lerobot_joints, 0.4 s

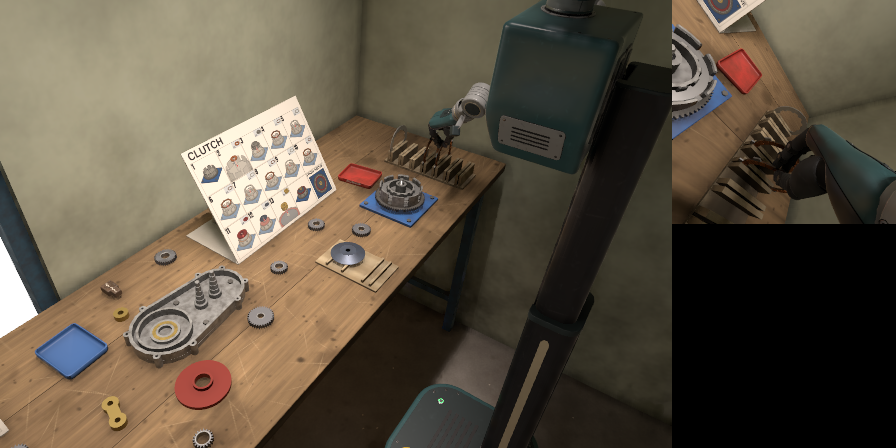R joints -23 37 14 108 17 -53 0, 396 -445 118, 0 -38 -93, 100 1 -1, 0, tips 15 39 124, 24 52 126, 7 52 126, -10 40 61, -21 39 55. Torso joints 899. Base. Camera -135 881 861, 45 -65 -61, -81 -58 2
{"j1.pos": -23.3, "j2.pos": 36.6, "j3.pos": 13.9, "j4.pos": 108.5, "j5.pos": 16.6, "j6.pos": -52.9, "j7.pos": -0.1, "grip.pos": 0, "thumb_x.pos": 15.3, "thumb_y.pos": 38.9, "thumb_z.pos": 124.0, "index_x.pos": 23.7, "index_y.pos": 52.3, "index_z.pos": 125.7, "middle_x.pos": 7.0, "middle_y.pos": 52.1, "middle_z.pos": 125.5, "ring_x.pos": -9.5, "ring_y.pos": 40.3, "ring_z.pos": 61.4, "little_x.pos": -20.6, "little_y.pos": 39.3, "little_z.pos": 55.4, "t1.pos": 899.2, "forward.pos": 0.0, "left.pos": 0.0, "turn_left.pos": 0.0}

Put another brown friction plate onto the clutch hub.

{"j1.pos": -23.7, "j2.pos": 37.4, "j3.pos": 14.7, "j4.pos": 110.2, "j5.pos": 17.4, "j6.pos": -54.6, "j7.pos": 0.1, "grip.pos": 0, "thumb_x.pos": 16.3, "thumb_y.pos": 51.7, "thumb_z.pos": 119.6, "index_x.pos": 21.7, "index_y.pos": 44.5, "index_z.pos": 122.7, "middle_x.pos": 5.9, "middle_y.pos": 44.4, "middle_z.pos": 121.8, "ring_x.pos": -9.5, "ring_y.pos": 40.3, "ring_z.pos": 57.5, "little_x.pos": -20.9, "little_y.pos": 39.8, "little_z.pos": 53.0, "t1.pos": 899.3, "forward.pos": -0.1, "left.pos": 0.0, "turn_left.pos": 0.0}
